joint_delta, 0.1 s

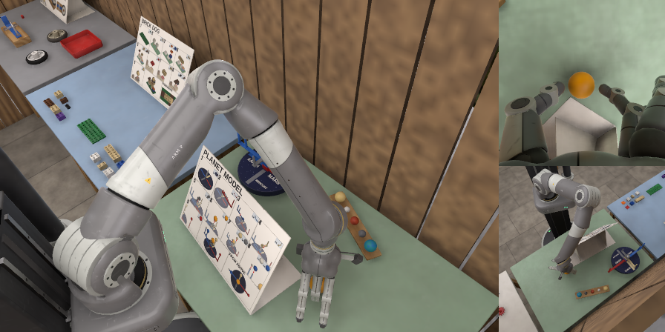R joints -37 64 -43 113 61 44 59, 521 -14 813, -3 -5 -100, -57 -82 6, 63, tips 0 -44 175, 30 124 157, 0 42 178, -30 124 157. Torso joints 860. Base. Camera 267 -456 1881, 15 65 -75, 94 -32 -9

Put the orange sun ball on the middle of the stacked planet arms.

R501516504495524497488501t500500500i500500500m500500500r500500500
